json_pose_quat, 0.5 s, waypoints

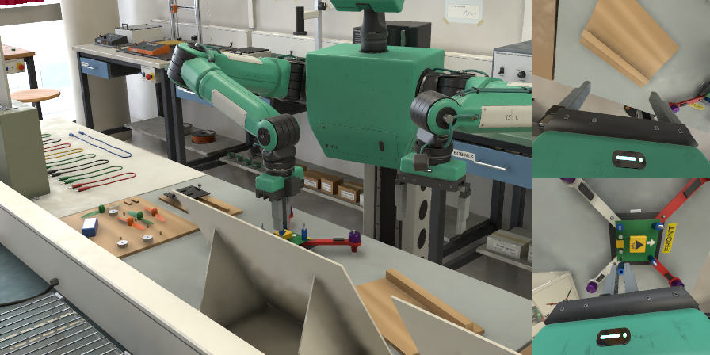R 574 44 92, 0 0 -100, -100 10 0, 11. L 564 384 171, 0 0 -100, -3 -100 0, 110. Base. Camera 1688 825 680, -76 -56 -33, -58 81 -4
{"right": {"position": [0.574, 0.044, 0.092], "rotation": [0.001, 0.671, -0.741, 0.000], "gripper": 0.011}, "left": {"position": [0.564, 0.384, 0.171], "rotation": [0.002, -1.000, 0.017, 0.000], "gripper": 0.110}, "base": [0.000, 0.000, 0.000]}

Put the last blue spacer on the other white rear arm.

{"right": {"position": [0.573, 0.044, 0.083], "gripper": 0.000}}
